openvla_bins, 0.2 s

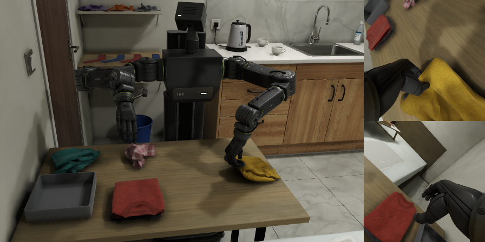R -164 54 1057, 2 97 26, 25 25 -93, 44, tips 13 11 105, 18 68 105, 3 68 105, -10 69 102, -23 70 91. L 222 158 1262, 41 78 48, 88 -48 2, 0, tips 13 -37 102, 13 -51 105, 3 -49 105, -11 -45 103, -24 -47 92. Base. Camera 1489, 2 -91 -42

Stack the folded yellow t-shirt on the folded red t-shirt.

128 128 128 128 128 128 139 128 128 128 128 128 128 128 128 128 128 128 128 128 128 128 134 113 123 128 129 127 0 128 128 128 128 128 128 128 128 128 128 128 128 128 128 128 128 128 128
